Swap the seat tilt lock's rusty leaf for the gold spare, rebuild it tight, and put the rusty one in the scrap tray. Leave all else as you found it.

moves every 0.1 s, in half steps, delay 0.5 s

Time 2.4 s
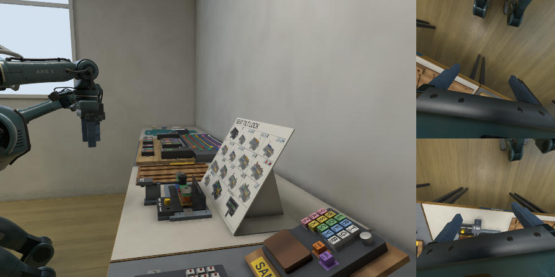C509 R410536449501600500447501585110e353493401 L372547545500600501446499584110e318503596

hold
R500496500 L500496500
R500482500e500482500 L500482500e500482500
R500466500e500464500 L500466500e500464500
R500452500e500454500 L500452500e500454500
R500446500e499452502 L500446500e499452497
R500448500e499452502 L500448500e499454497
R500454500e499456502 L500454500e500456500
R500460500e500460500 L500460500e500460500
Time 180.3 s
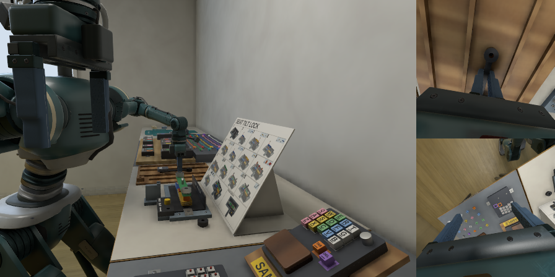C509 R461514328500600499510501600110e386471325 L470582539500600500521500402011e409511582

L500432422500500500500
L499458402498500499500
Re500500500 L501478389e607494477
L501490385
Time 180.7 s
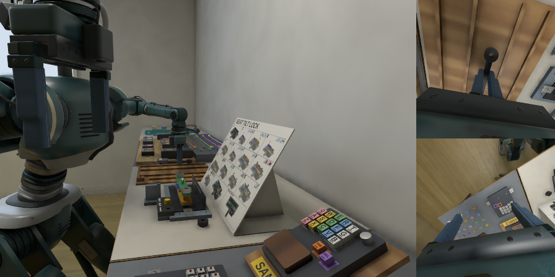C509 R461514328500600499510501600110e386471325 L470568536501600500522500402011e409511582

L501494385497500501500
L499496384
L500496386
L500494386e610482412
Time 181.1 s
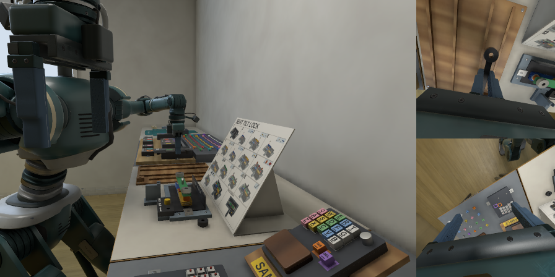C509 R461514328500600499510501600110e386471325 L470558517501600500522500402011e427511579

L501494385
L499494384497500501500
L498498386
L499504394
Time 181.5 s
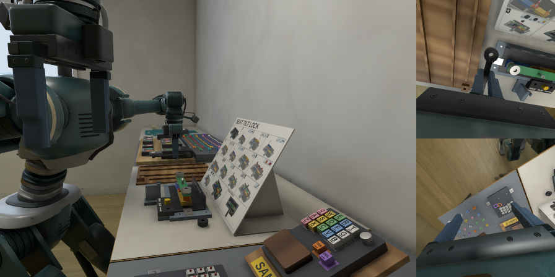C509 R461514328500600499510501600110e386471325 L469556493500600501522500402011e453509567

L499516417
L500526442
L501530471
L501528489
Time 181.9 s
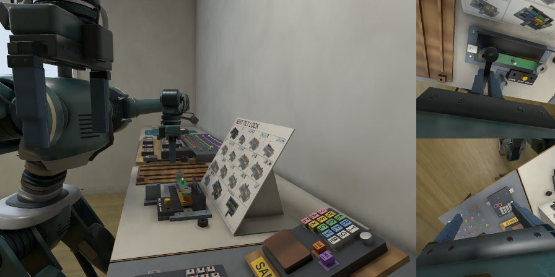C509 R461514328500600499510501600110e386471325 L469556469500600500522500402011e473506545

L500516500
hold
hold
L500500500
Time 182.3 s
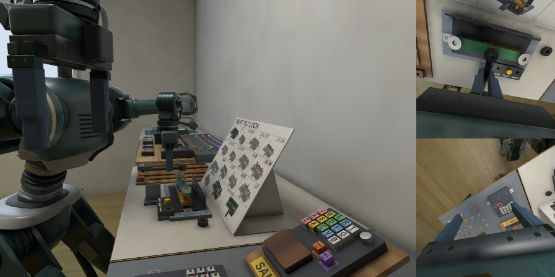C509 R461514328500600499510501600110e386471325 L469560456500600500522500402011e479508531

Re500492496
L500506500
L498512499
L497516501499500502500
L500512500
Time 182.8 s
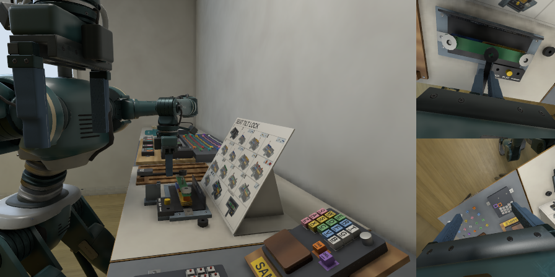C509 R461514328500600499510501600110e386471325 L469562456500600500522500402011e479509531

L500510500
L500510500
L500510500
L500510500
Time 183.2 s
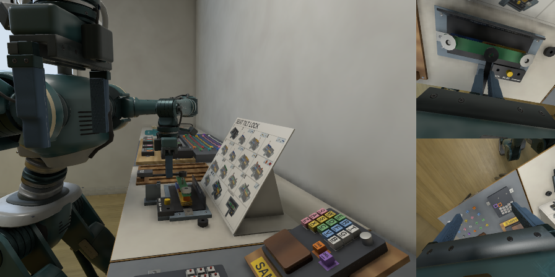C509 R461514328500600499510501600110e386470325 L469564456500600500522500402011e479510531

L500508500
hold
hold
L500502500
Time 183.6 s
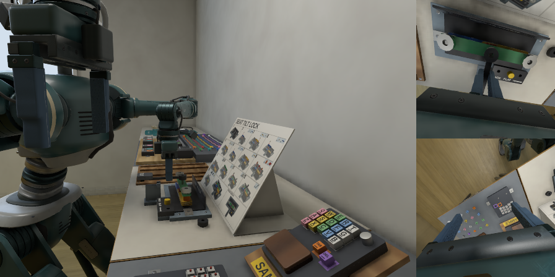C509 R461514328500600499510501600110e386470325 L469567456500600500522500402011e479511531

L500498500
L504498497
L505498498
L500500500
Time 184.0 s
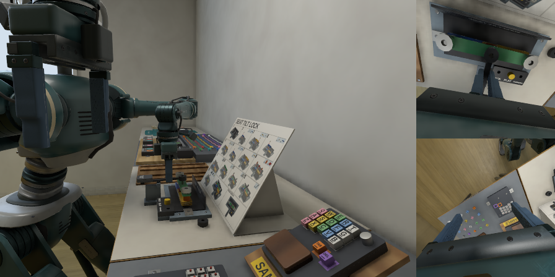C509 R461514328500600499510501600110e386470325 L469567456501600500522500402011e479511531

L494500504
L494500499
L498500495
L501500498
L504502506
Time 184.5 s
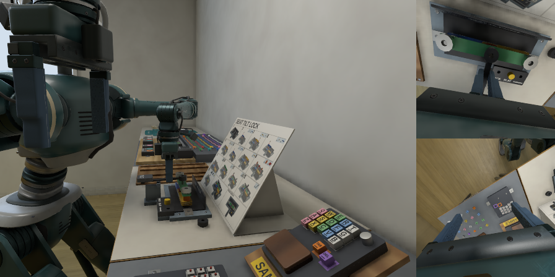C509 R461514328500600499510501600110e386470325 L469567456499600500522500402011e479512531

L503502504
L500500500
L499502497
hold
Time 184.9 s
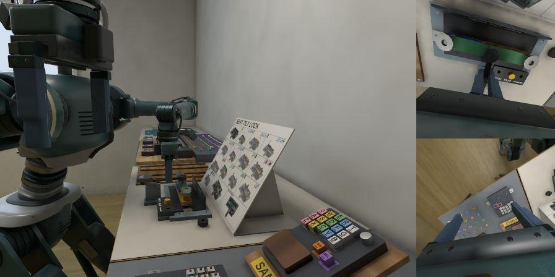C509 R461514328500600499510501600110e386470325 L469567456500600500522500403011e479512531

hold
hold
L500504500
L500510500
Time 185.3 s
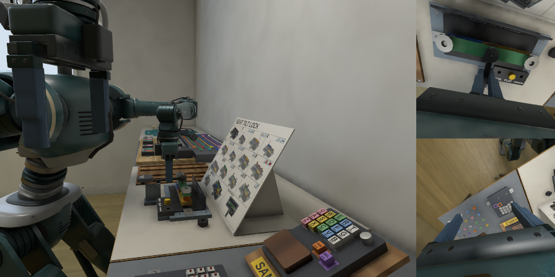C509 R461514328500600499510501600110e386470325 L469568456500600500522500402011e479512532

L500512500
L500510500
L500506500
hold
hold
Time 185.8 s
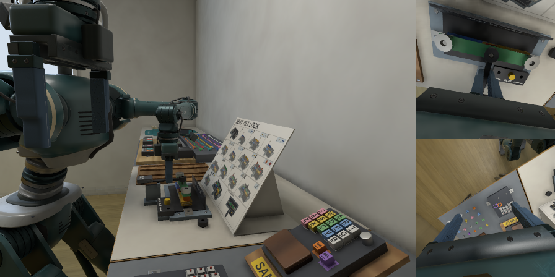C509 R461514328500600499510501600110e386470325 L469569456500600500522500402011e479513532

L500502500501500498517
hold
L500502500
hold
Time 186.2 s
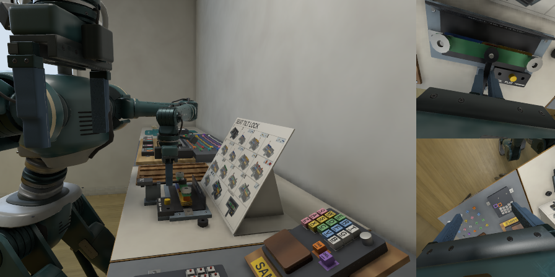C509 R461514328500600499510501600110e386470325 L469570456499600500522500402011e479513532

L500494500
L500482500
L504470496500494500500
L512464486500486500500
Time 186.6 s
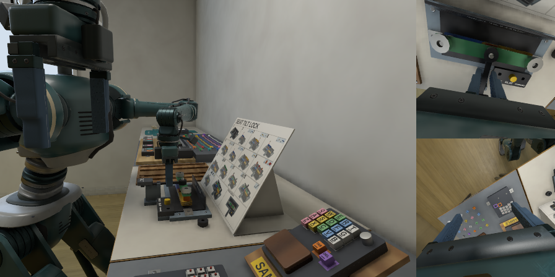C509 R461514328500600499510501600110e386470325 L469571456500600500522500402028e479513531

L524466465500468500512
L543476441500444500500
L555488420499424502500e518488427
L562496410499418502500e517492412
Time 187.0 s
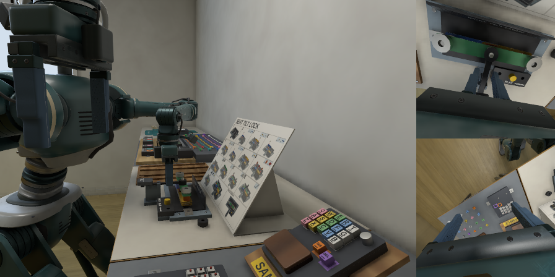C509 R461514328500600499510501600110e386470325 L469568456500600500522500402028e479512531

L563502408500418500500e512496408
L566504408500416500500e507502405
L564516411500416500500e500506409
L559532417500416500500e495514415
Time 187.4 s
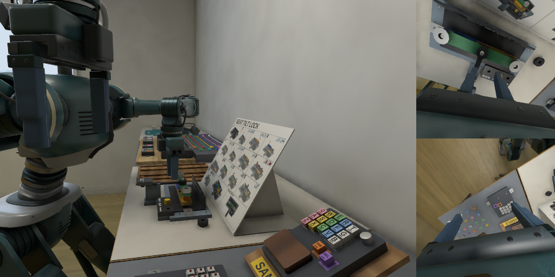C509 R461514328500600499510501600110e386470325 L476562447500600500550500414040e482509520

L546548434500424500500e492524425
L529562459498440499500e493534450
L515562478499462497500e494532475
L505548494499482497500e497522492
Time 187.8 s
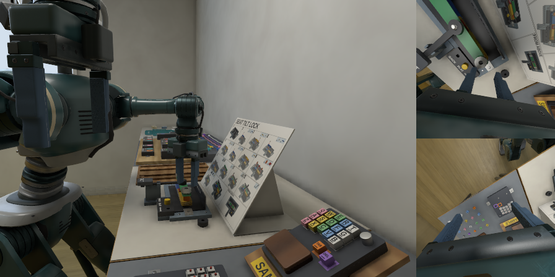C509 R461514328500600499510501600110e386470325 L489562428499600500591501458040e484509501

L501528498
L500512500
L500502500
hold
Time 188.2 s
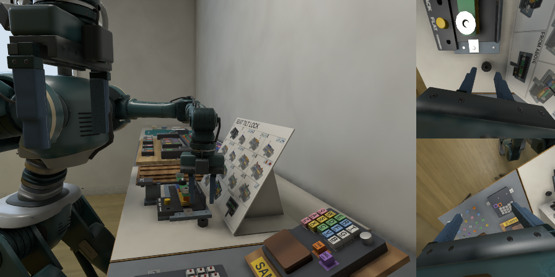C509 R461514328500600499510501600110e386470325 L497572416499600500600501506040e483514490

hold
L499506502
L497514501499502502500
L497522501
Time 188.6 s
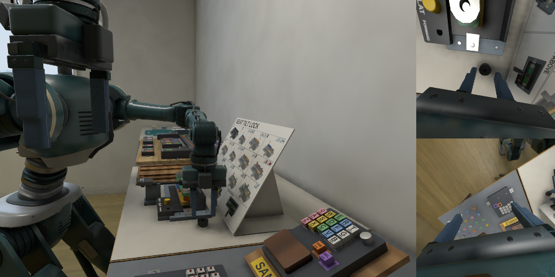C509 R461514328500600499510501600110e386470325 L498578415500600500599500511040e482516489

L499526502
L500526500
L500520500
hold
hold
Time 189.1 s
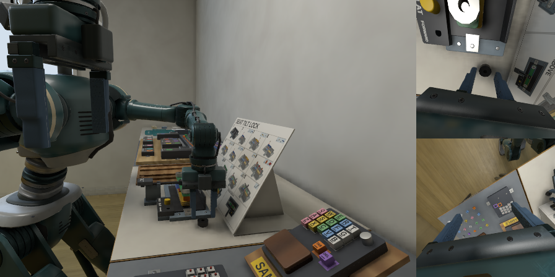C509 R461514328500600499510501600110e386470325 L497579415500600499600500510040e482518490

L500500500
L500500500502500501460
hold
hold
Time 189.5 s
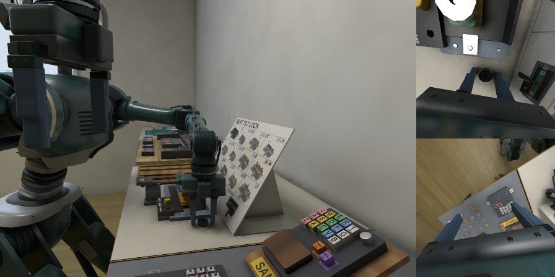C509 R461514328500600499510501600110e386470325 L497584415500600499600501510040e482520489

hold
hold
hold
hold
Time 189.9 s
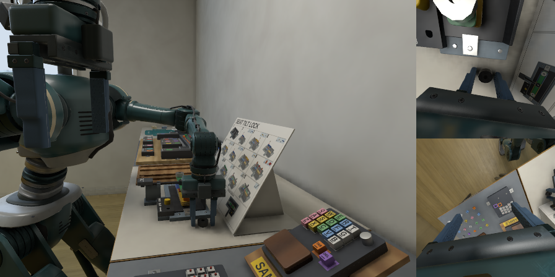C509 R461514328500600499510501600110e386470325 L497584415499600500600501510032e482520489

hold
L500488500500496500500
L500472500500488500500
L500446504500466500500
L496424512500442500500e506460519
L490410529500426500500e509448536
L483410547500420500500e508450551
L472426571500416500500e506456574
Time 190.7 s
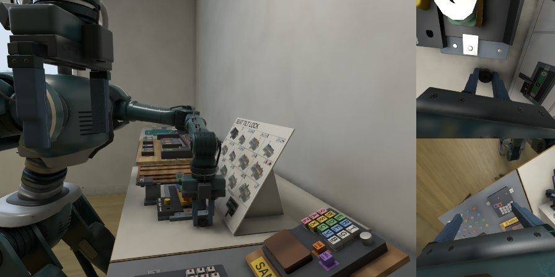C509 R461514328500600499510501600110e386470325 L497582415499600500599501512029e482519489

L465448590501416503500
L459470600501416503500
L459482605501416503500
L458492604501416503500
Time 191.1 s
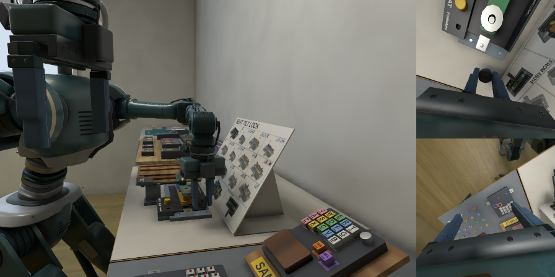C509 R461514328500600499510501600110e386470325 L496567420500600500585500552029e484510496

L460498599501418503500e475490595
L468510578502432501500
L477524556502448501500
L489532528499472502500
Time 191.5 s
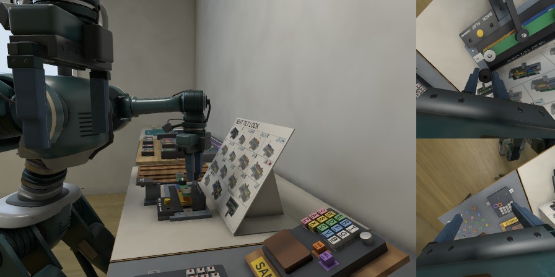C509 R461514328500600499510501600110e386471325 L488557438500600500540500592029e483505517

L496528509
L499516502
hold
hold
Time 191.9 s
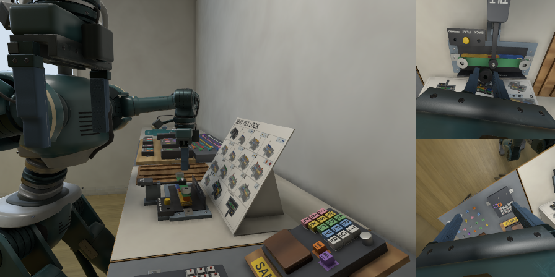C509 R461514328500600499510501600110e386470325 L481557457500600500488500599029e478504534

L499508497501498498500
L498514495
L498514495
L499510497
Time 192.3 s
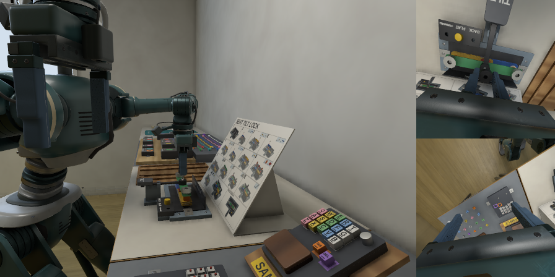C509 R461514328500600499510501600110e386470325 L480562459500600500480500598029e478507535

L500508500
L500508500
hold
hold
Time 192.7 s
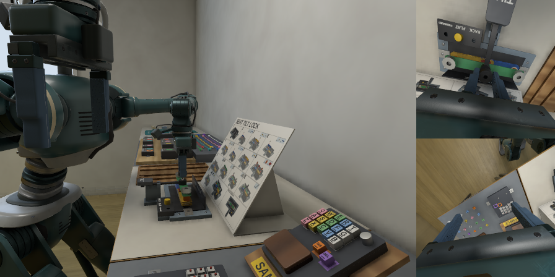C509 R461514328500600499510501600110e386470325 L480564458500600500480500598029e478508534

L500506500502544501500
L500506500502588501500
L500504500500608500500
L501502498500608500500e500498500
L501502498500610500500
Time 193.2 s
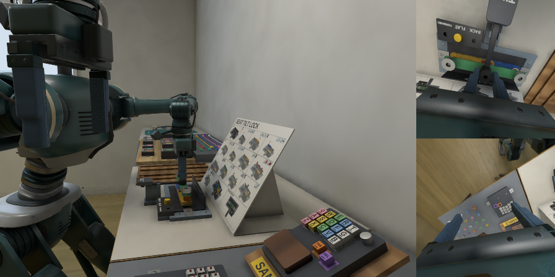C509 R461514328500600499510501600110e386470325 L480565458501600500479500598029e478508534

L501502498500612500500
L501502498501610498500
L501502498501608498500
L501502498501610498500e501500498
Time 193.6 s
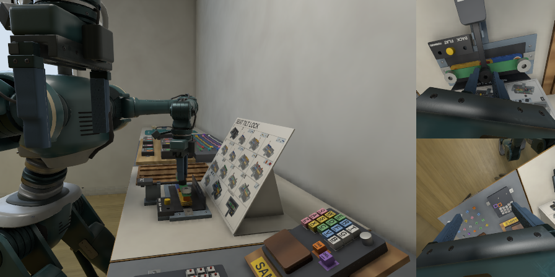C509 R461514328500600499510501600110e386470325 L480565459500600500538500593029e478509534

L499502497501610498500
L499502497501610498500
L499502497500610500500
L499502497498612499500e499500502
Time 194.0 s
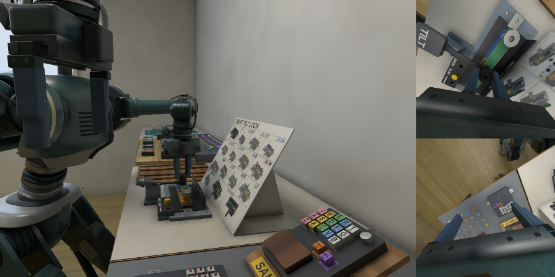C509 R461514328500600499510501600110e386470325 L480565459500600501592500538029e478509534

L499502497498610499500
L499502497500610500500
L499502497500610500500
L498502499500610500500
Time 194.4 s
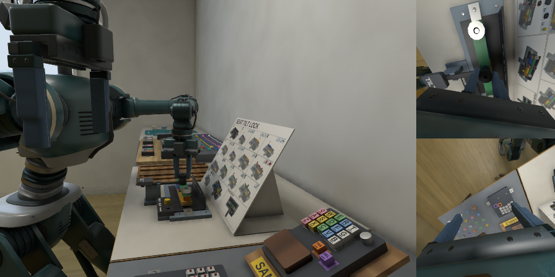C509 R461514328500600499510501600110e386470325 L480565459500600501592500462029e478510534

L498502499500610500500e499498502
L498502499500612500500
L498502499500610500500
L498502499500610500500
